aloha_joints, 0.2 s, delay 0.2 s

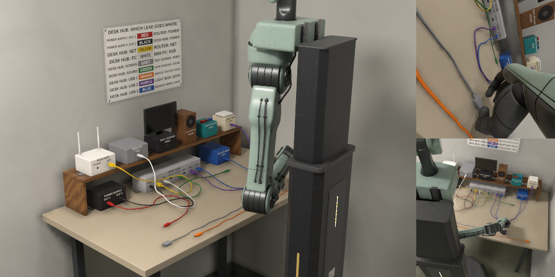R joints 77 -17 119 34 -61 -90, 267 -375 800, 2 -57 -82, 100 -6 7, 13, tips 22 34 128, 23 79 131, 8 52 89, -13 48 80. Torso joints 645. Base. Camera -857 1599 1760, 57 -76 -32, -80 -60 0
[1.346, -0.296, 2.070, 0.596, -1.069, -1.575, 0.11, 0.022, 0.034, 0.128, 0.023, 0.079, 0.131, 0.008, 0.052, 0.089, -0.013, 0.048, 0.080, 0.645, 0.000, 0.000, 0.000]

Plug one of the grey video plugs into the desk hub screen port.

[1.322, -0.335, 2.034, 0.579, -0.971, -1.564, 0.11, 0.022, 0.034, 0.129, 0.023, 0.079, 0.131, 0.008, 0.052, 0.089, -0.013, 0.048, 0.079, 0.645, 0.000, 0.000, 0.000]
